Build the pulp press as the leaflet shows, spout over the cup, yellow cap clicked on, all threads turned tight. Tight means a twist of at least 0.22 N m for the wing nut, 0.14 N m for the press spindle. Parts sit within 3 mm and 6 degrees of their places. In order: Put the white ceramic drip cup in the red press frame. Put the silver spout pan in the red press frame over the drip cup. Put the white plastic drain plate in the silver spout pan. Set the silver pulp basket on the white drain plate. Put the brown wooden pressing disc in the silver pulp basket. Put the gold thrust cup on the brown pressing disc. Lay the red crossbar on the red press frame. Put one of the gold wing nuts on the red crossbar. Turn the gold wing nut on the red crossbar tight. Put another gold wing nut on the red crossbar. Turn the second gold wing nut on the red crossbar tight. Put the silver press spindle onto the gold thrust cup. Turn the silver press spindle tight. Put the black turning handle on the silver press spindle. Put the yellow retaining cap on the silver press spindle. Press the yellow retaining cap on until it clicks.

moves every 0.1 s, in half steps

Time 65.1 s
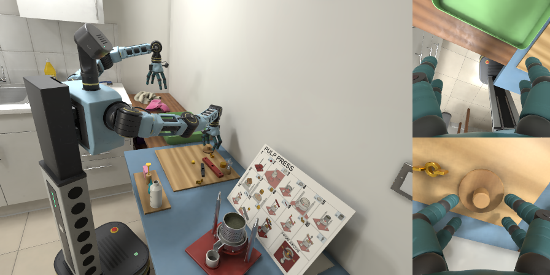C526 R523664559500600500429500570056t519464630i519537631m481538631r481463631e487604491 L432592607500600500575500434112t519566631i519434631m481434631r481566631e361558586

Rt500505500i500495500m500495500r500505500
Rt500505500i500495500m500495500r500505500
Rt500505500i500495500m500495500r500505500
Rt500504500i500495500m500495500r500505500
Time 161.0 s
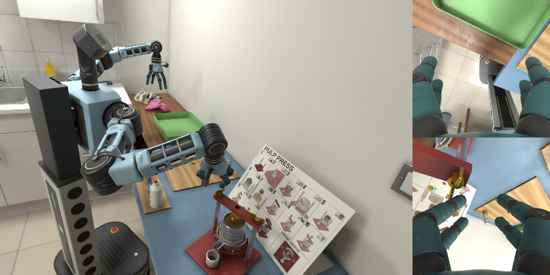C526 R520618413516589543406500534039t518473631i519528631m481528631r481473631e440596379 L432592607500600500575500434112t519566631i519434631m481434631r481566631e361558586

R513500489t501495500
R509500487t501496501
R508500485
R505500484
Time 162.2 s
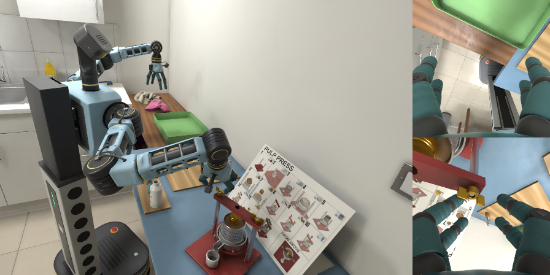C526 R522618407516589543406500533042t519470631i519528631m481528631r481473631e441595379 L432592607500600500575500434112t519566631i519434631m481434631r481566631e361558586

R488498486t500502499
R485498487t500502500
R483498488
R481498489t500502500
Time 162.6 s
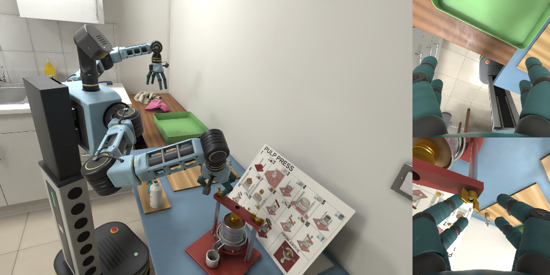C526 R520618405516589543406500534042t519470631i519528631m481528631r481473631e440596379 L432592607500600500575500434112t519566631i519434631m481434631r481566631e361558586

R482498491t500503500
R482498496
R481498498t500504500
R479498499
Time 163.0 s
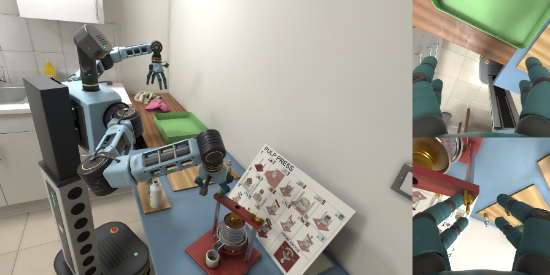C526 R518618404516589543406501534041t519471632i519528631m481528631r481473631e438596379 L432592607500600500575500434112t519566631i519434631m481434631r481566631e361558586

R480498501t500504499
R481498503
R481498507
R482498509t500504499
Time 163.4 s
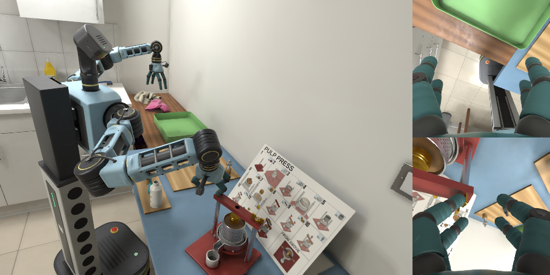C526 R515618404516589543406501534040t519472631i519528631m481528631r481473631e435596379 L432592607500600500575500434112t519566631i519434631m481434631r481566631e362558586

R484498513
R487498513e496510502
R487498515
R489500514t499502500
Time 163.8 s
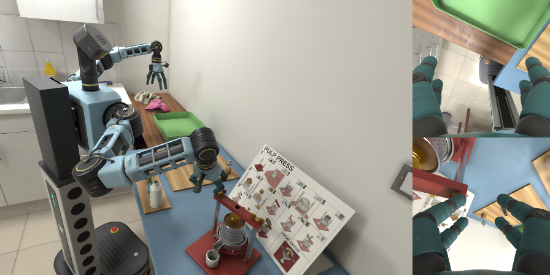C526 R514618406516589543406501534039t519473631i519528631m481528631r481473631e434597379 L432592607500600500575500434112t519566631i519434631m481434631r481566631e362558586

R492500515
R495500516
R496498518
R498498519
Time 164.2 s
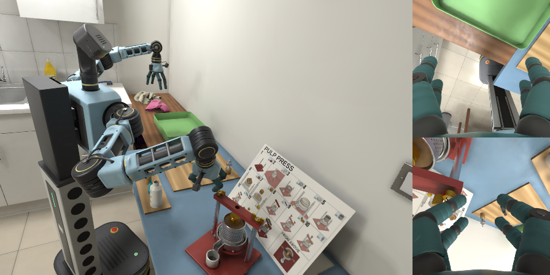C526 R513618408516589543406500534038t518473631i519528631m481528631r481473631e434598380 L432592607500600500575500434112t519566631i519434631m481434631r481566631e361558586

R500498518t500501500
R504498516
R505498515t500499500
R505498515
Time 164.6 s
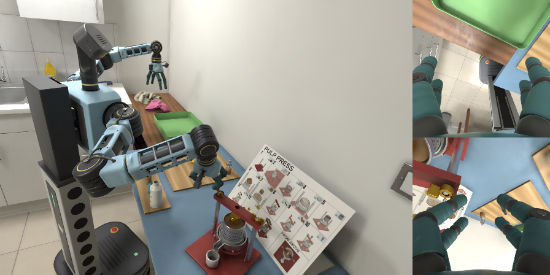C526 R514618411516589543406500534038t519474631i519528631m481528631r481473631e435597379 L432592607500600500575500434112t519566631i519434631m481434631r481566631e362558586

R507500514
R508500512t500498501
R512500510
R513498507t500497501
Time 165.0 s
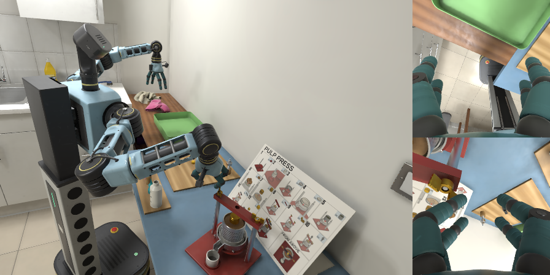C526 R515618413516589543406500534038t519474631i519528631m481528631r481473631e436597379 L432592607500600500575500434112t519566631i519434631m481434631r481566631e362558586

R514500506
R513500504t500497500
R514500502t500496500
R515500499
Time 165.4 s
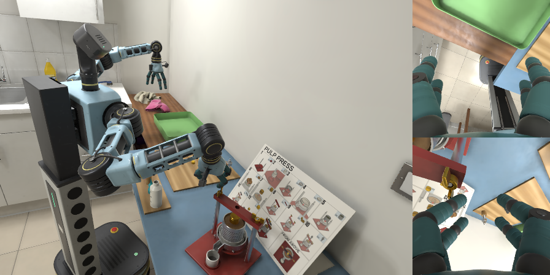C526 R518618413516589543406500534038t519473631i519528631m481528631r481473631e438596379 L432592607500600500575500434112t519566631i519434631m481434631r481566631e362558586

R514500497
R514500493t499496500
R513500491t499496501e516502501
R513500489e512506501
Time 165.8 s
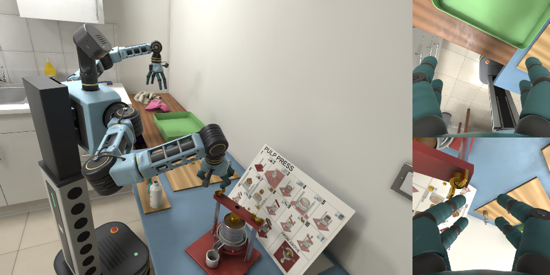C526 R520618413516589543406500534040t518472631i519528631m481528631r481473631e440596379 L432592607500600500575500434112t519566631i519434631m481434631r481566631e362558586

R510500488t500496501
R508500485
R505500484t501497500
R504500487
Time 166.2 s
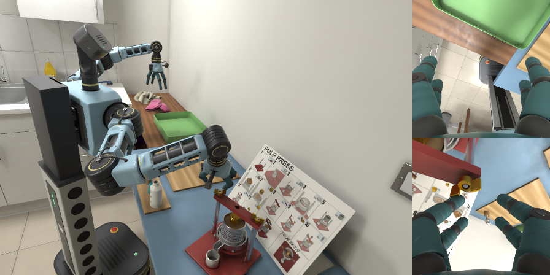C526 R522618411516589543406500534041t518471631i519528631m481528631r481473631e442596380 L432592607500600500575500434112t519566631i519434631m481434631r481566631e362558586

hold
hold
Rt501499500
hold
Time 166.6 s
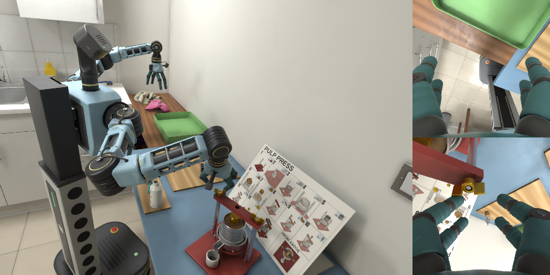C526 R522618410516589543406500534042t519470631i519528631m481528631r481473631e442596379 L432592607500600500575500434112t519566631i519434631m481434631r481566631e362558586

Rt501500500
hold
Rt500501500
R497500495
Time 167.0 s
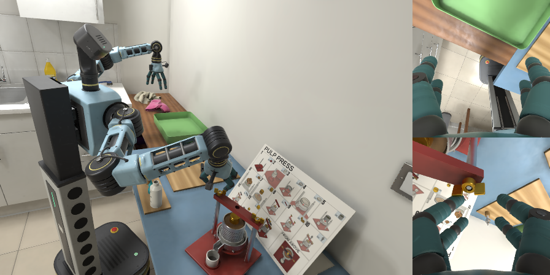C526 R522618410516589543406500534041t519471631i519528631m481528631r481473631e442596379 L432592607500600500575500434112t519566631i519434631m481434631r481566631e362558586

R496500488
R496500484
R496498482t500501500
R496498482
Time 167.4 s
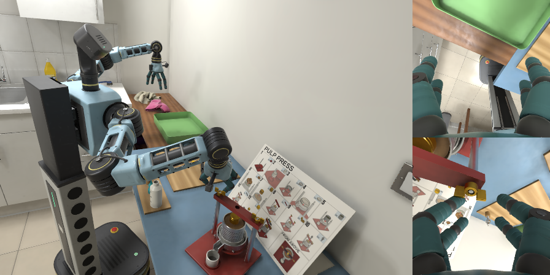C526 R522618408516589543406500533040t519472631i519528631m481528631r481473631e442596379 L432592607500600500575500434112t519566631i519434631m481434631r481566631e361558586

R492498484
R490500485
R488500486
R488498486
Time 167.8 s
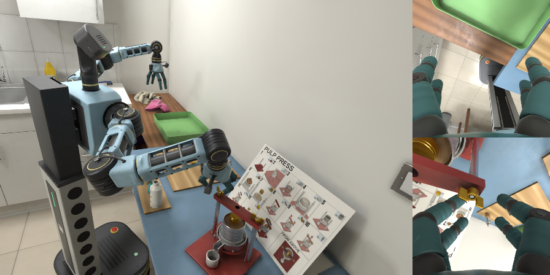C526 R521618406516589543406500533040t519472631i519528631m481528631r481473631e441596379 L432592607500600500575500434112t519566631i519434631m481434631r481566631e361558586

R487498487t500501499
R485498487
R482498491
R481498494
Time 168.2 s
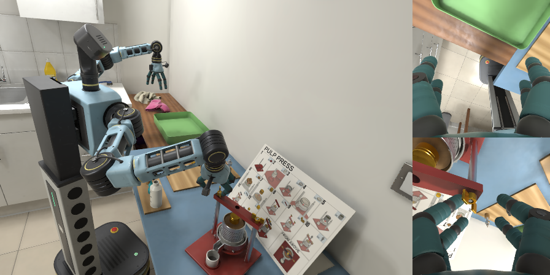C526 R519618404516589543406500534041t519471631i519528631m481528631r481473631e439596379 L432592607500600500575500434112t519566631i519434631m481434631r481566631e361558586

R480498496
R480498496
R479498499t500503500
R480498501t500504500
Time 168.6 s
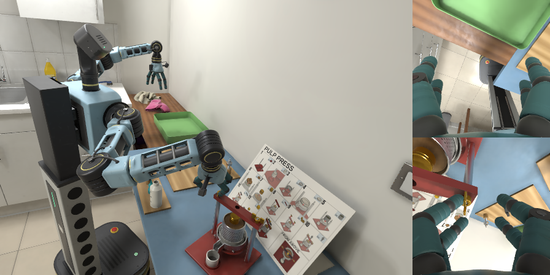C526 R517618404516589543406501534042t519470631i519528631m481528631r481473631e437596379 L432592607500600500575500434112t519566631i519434631m481434631r481566631e361558586

R480498505
R481498507
R482498509t500504500
R485498510e492512502
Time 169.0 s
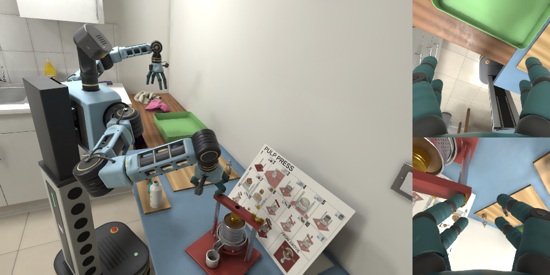C526 R515618404516589543406501534040t519471631i519528631m481528631r481473631e435597379 L432592607500600500575500434112t519566631i519434631m481434631r481566631e361558586

R487498513
R489498514
R490498516
R492498515
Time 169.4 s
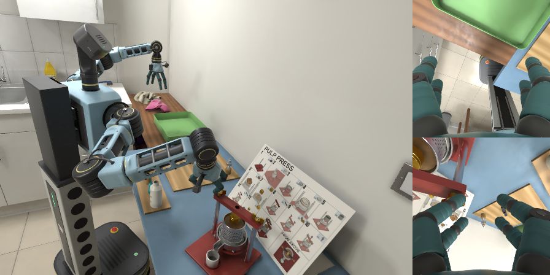C526 R514618406516589542406501534040t519472631i519528631m481528631r481473631e434598380 L432592607500600500575500434112t519566631i519434631m481434631r481566631e362558586

R493498517t499503499
R496500518
R498500519
R502500517
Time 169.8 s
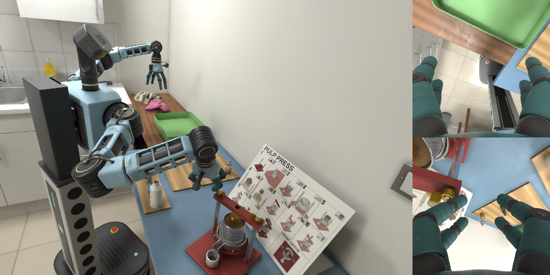C526 R513618409516589543406500534037t518475630i519528631m481528631r481473631e434598380 L432592607500600500575500434112t519566631i519434631m481434631r481566631e362558586

R504498516t499500500
R505498515t500499500
R505498515t500498500
R507498514
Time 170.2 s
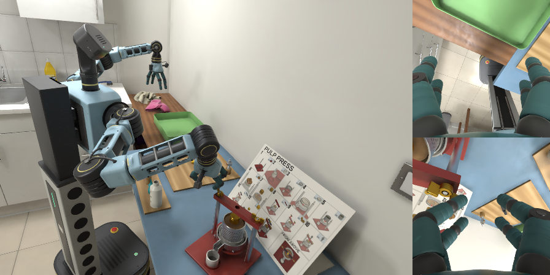C526 R514618411516589543406500534037t518474630i519528631m481528631r481473631e435598379 L432592607500600500575500434112t519566631i519434631m481434631r481566631e362558586

R508498512t500497501
R512498510e513504500
R513500507t500497501e513504500
R514500506e521504501
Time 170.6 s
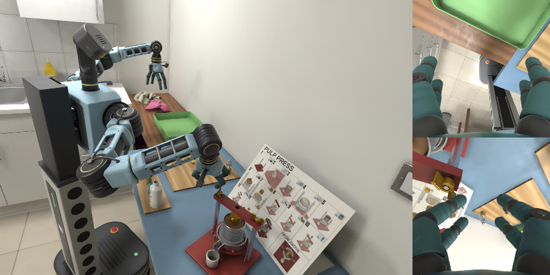C526 R516618413516589543406500534038t518473631i519528631m481528631r481473631e437598379 L432592607500600500575500434112t519566631i519434631m481434631r481566631e362558586

R515500504t500497501
R514500502
R515500499
R514500497t501496500
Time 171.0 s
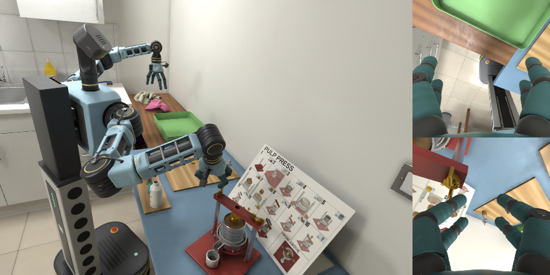C526 R518618413516589543406500534038t518473631i519528631m481528631r481473631e439598380 L432592607500600500575500434112t519566631i519434631m481434631r481566631e362558586

R514500493
R513500491
R513500489
R509500487t500496500
